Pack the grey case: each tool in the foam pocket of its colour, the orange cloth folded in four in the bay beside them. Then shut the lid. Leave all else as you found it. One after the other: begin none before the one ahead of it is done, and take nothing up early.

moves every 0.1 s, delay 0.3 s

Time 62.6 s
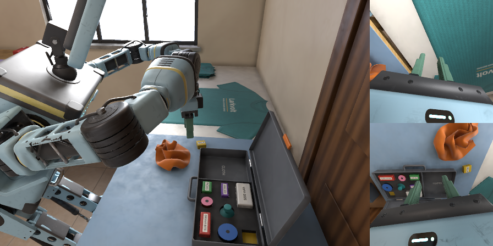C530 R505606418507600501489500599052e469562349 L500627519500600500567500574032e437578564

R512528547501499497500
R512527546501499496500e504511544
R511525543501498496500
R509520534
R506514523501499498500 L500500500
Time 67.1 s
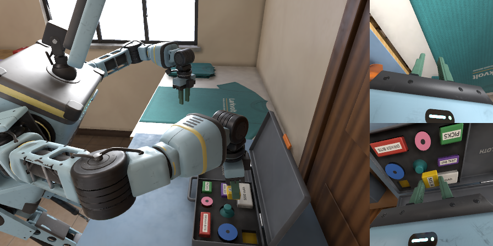C530 R537630373517599499506500600035e465576331 L500627521500600500566500576032e436578565

R507500465500502499500e495500492
R505500477499502499500e497498496
R503499489
R501499497500500500500
hold
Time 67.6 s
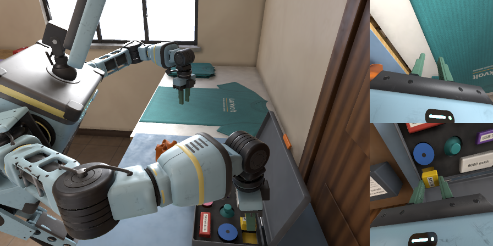C530 R541630350517598498511500599035e460579324 L500627520500600500566500576032e436578565

hold
R502509501
R504517503500499500500
R504519503
R502516502
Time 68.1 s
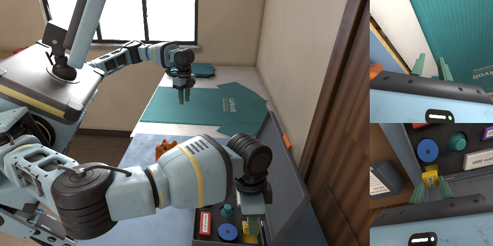C530 R542630348518598498512500599035e460578323 L500627521500600500566500576032e436578565

R500513501
R500510500
R500509500
R500509500
R500505500
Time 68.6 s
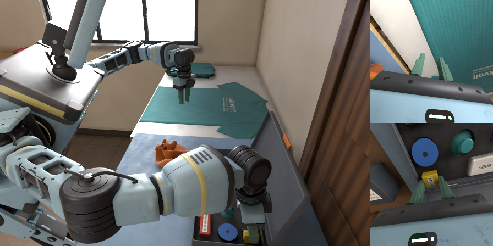C530 R543638349518598498511500599035e461582324 L500627521500600500566500576032e436578565

hold
hold
hold
R500500500500500500510 L499498491500496500497
R500498500500500500504 L497496479500492500500e507493493
R500489500 L496493467501488500500e513490487
